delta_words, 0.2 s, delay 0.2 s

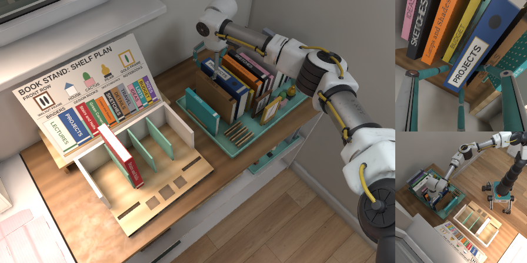R 49 851 813, -9 99 12, -76 1 -65, 72, tips 0 -43 200, 36 21 200, -37 22 200. Base. Camera 1007, 0 85 52, 100 0 0

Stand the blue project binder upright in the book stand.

R right 0 close 24t500511500i491495500m508495500 B500500500
